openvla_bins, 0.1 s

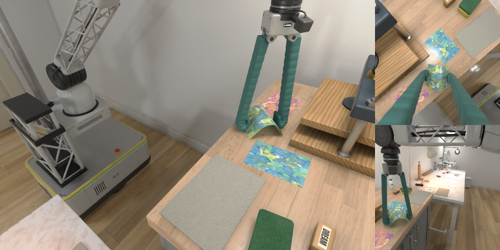R 230 -12 665, 4 79 61, -100 8 -4, 91. Camera 1271, -4 -79 -61

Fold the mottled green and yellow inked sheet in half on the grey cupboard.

128 128 128 128 128 128 112
